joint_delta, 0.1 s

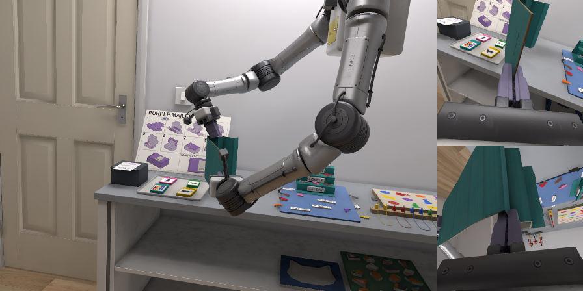R joints 45 23 -67 73 77 -95 61, 458 -122 1007, -48 15 -87, -30 -95 0, 1. L joints 3 26 -32 62 142 -63 48, 382 171 921, 33 -94 0, -94 -33 0, 1. Torso joints 698. Base. Camera 232 1318 1250, 14 -97 -19, -99 -16 7

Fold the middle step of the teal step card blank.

R462516557528503562667499 L500500502497501494495499 B500500500
